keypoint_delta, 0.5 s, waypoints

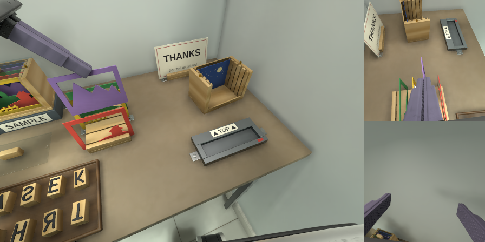R -11 -223 459, -72 37 58, 69 36 63, 128. L -203 190 296, 61 78 16, 37 -10 -92, 1. Camera 386, 0 77 64, 100 0 0

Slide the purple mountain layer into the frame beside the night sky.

R500500500501500500500500500 L590462546499501504502500496
